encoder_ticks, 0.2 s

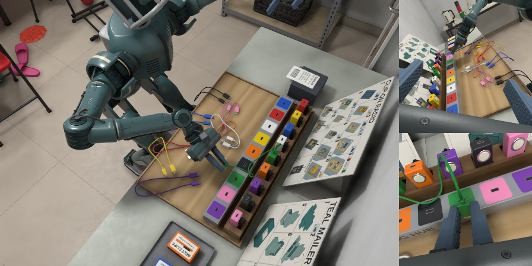R joints 128 59 -124 116 -126 58 78, 568 -287 99, 81 -8 -58, -12 -99 -3, 15. L joints 110 59 -86 61 -11 96 -105, 477 288 305, -7 -98 -19, -77 18 -61, 110. Torso joints 205. Base. Camera 774 -768 1081, -29 47 -84, 85 52 0
3501,2718,638,3366,613,2703,2931,15,3303,2714,1073,2740,1926,3143,851,110,205,0,0,2048

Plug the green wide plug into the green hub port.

3432,2717,639,3327,464,2610,2953,0,3302,2714,1073,2741,1927,3141,851,110,205,0,0,2048
